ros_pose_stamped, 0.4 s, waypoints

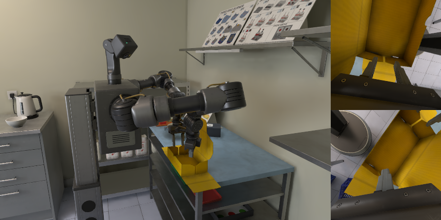R 410 -71 959, 10 30 -95, 62 73 29, 0. L 421 150 929, -1 -14 -99, -100 1 1, 47. Base. Camera -37 -1055 1479, 29 92 -25, 95 -30 -1
right_pose: {position: {x: 0.4097, y: -0.0705, z: 0.9592}, orientation: {x: -0.332, y: -0.930, z: -0.159, w: 0.003}}
right_gripper: {position: 0.0000}
left_pose: {position: {x: 0.4214, y: 0.1504, z: 0.9286}, orientation: {x: 0.703, y: -0.707, z: 0.045, w: 0.055}}
left_gripper: {position: 0.0466}
base: {forward: 0.0000, left: 0.0000, turn_left: 0.000}

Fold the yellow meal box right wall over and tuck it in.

right_pose: {position: {x: 0.4042, y: -0.1276, z: 0.9578}, orientation: {x: -0.669, y: -0.727, z: -0.125, w: 0.092}}
left_pose: {position: {x: 0.4257, y: 0.1507, z: 0.9198}, orientation: {x: 0.704, y: -0.706, z: 0.049, w: 0.052}}
left_gripper: {position: 0.0457}
